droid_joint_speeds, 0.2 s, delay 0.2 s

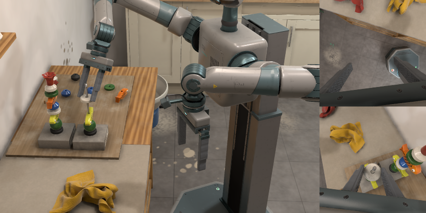R joints 119 36 -113 117 85 -52 48, 632 -76 1092, 43 31 -85, 60 -80 0, 52. L joints -10 115 21 114 117 -88 30, 444 478 1148, 0 0 -100, 0 -100 0, 128. Torso joints 703. Base. Camera 968 1493 2018, -33 -79 -52, -92 38 0

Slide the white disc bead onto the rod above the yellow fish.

[-0.07, -0.01, -0.05, 0.04, -0.16, 0.04, 0.11, 0.67, 0.01, 0.00, 0.00, 0.00, 0.00, -0.01, 0.00, 0.00, -0.003, 0.000, 0.000, 0.00]
